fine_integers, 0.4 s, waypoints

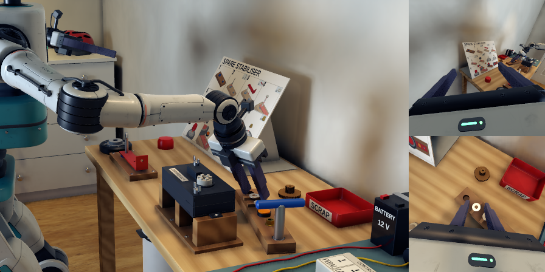R 598 -366 46, 43 25 -87, 50 -87 0, 45. L 335 410 270, 80 -57 -17, -53 -81 24, 128. Base. Camera 122 -1586 560, 26 92 -28, 96 -27 2
59758,-36575,4600,-28100,-7494,-7525,4532,33537,41027,27005,20251,-3832,15709,12800,0,0,0

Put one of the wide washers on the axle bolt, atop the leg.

59744,-36540,4693,-28060,-7715,-7477,0,33508,41016,26992,20251,-3830,15710,12800,-24,0,0
